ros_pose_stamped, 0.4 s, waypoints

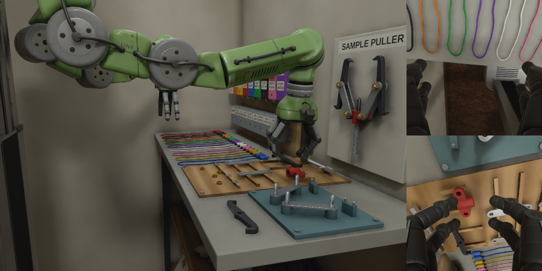R 593 -178 70, 0 16 -99, -97 24 4, 43, tips 19 -30 146, 18 29 146, -18 29 147, -18 -30 147. L 393 355 119, 0 0 -100, 0 -100 0, 126, tips 18 74 147, 18 -74 147, -18 -74 147, -18 74 147. Base. Camera 153 -828 259, 30 94 -18, 95 -31 -1
right_pose: {position: {x: 0.5928, y: -0.1776, z: 0.0698}, orientation: {x: -0.613, y: 0.786, z: 0.062, w: 0.049}}
right_gripper: {position: 0.0427}
right_thumb: {thumb_x: 0.0187, thumb_y: -0.0295, thumb_z: 0.1464}
right_index: {index_x: 0.0184, index_y: 0.0292, index_z: 0.1462}
right_middle: {middle_x: -0.0184, middle_y: 0.0290, middle_z: 0.1468}
right_ring: {ring_x: -0.0184, ring_y: -0.0296, ring_z: 0.1467}
left_pose: {position: {x: 0.3934, y: 0.3552, z: 0.1186}, orientation: {x: -1.000, y: 0.000, z: 0.001, w: 0.001}}
left_gripper: {position: 0.1261}
left_thumb: {thumb_x: 0.0184, thumb_y: 0.0740, thumb_z: 0.1466}
left_index: {index_x: 0.0184, index_y: -0.0741, index_z: 0.1465}
left_middle: {middle_x: -0.0184, middle_y: -0.0741, middle_z: 0.1465}
left_ring: {ring_x: -0.0184, ring_y: 0.0741, ring_z: 0.1465}
base: {forward: 0.0000, left: 0.0000, turn_left: 0.000}

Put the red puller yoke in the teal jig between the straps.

right_pose: {position: {x: 0.6121, y: -0.1539, z: 0.0530}, orientation: {x: -0.680, y: 0.727, z: 0.067, w: 0.071}}
right_gripper: {position: 0.0428}
right_thumb: {thumb_x: 0.0187, thumb_y: -0.0291, thumb_z: 0.1463}
right_index: {index_x: 0.0184, index_y: 0.0293, index_z: 0.1461}
right_middle: {middle_x: -0.0184, middle_y: 0.0286, middle_z: 0.1467}
right_ring: {ring_x: -0.0184, ring_y: -0.0297, ring_z: 0.1466}
left_pose: {position: {x: 0.3934, y: 0.3554, z: 0.1187}, orientation: {x: -1.000, y: 0.000, z: 0.001, w: 0.000}}
